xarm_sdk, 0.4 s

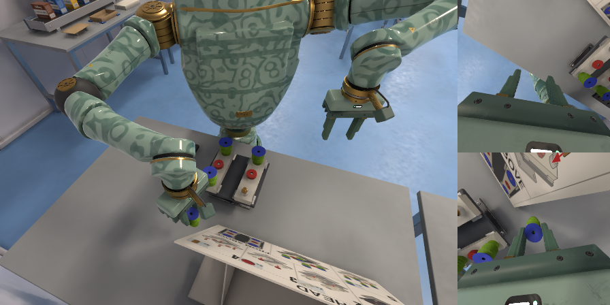R 521 -193 132, 2 0 -100, 74 -67 1, 31. L 399 199 228, 0 0 -100, -13 -99 0, 52. Base. Camera 788 -118 655, -65 6 -76, 12 99 -3
right.set_servo_cartesian([521.4, -192.6, 131.6, 179.2, -0.6, 48.1])
right.set_gripper_position(242)
left.set_servo_cartesian([399.1, 199.4, 228.1, 179.9, -0.3, -7.6])
left.set_gripper_position(402)
base.move(0.0, 0.0, 0.0)

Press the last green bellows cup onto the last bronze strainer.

right.set_servo_cartesian([468.7, -125.5, 178.4, 179.9, -0.2, 48.1])
right.set_gripper_position(224)
left.set_servo_cartesian([399.2, 199.5, 228.1, 179.9, -0.3, -7.6])
